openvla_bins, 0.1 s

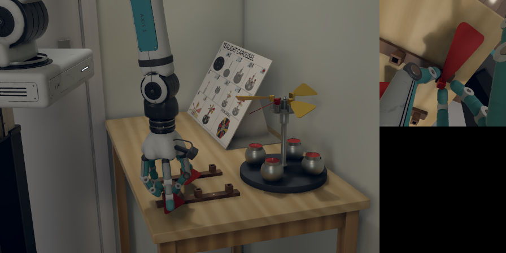R -57 149 1263, 4 95 32, -98 -3 19, 25, tips 0 -20 147, 113 -37 129, 12 16 146, -12 17 147, -110 -36 132. Base. Camera 1357, -3 -95 -31

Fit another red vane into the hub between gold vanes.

128 128 128 128 128 128 29 128 130 128 128 128 128 127 127 128 129 126 128 128 128 128 128 128 128
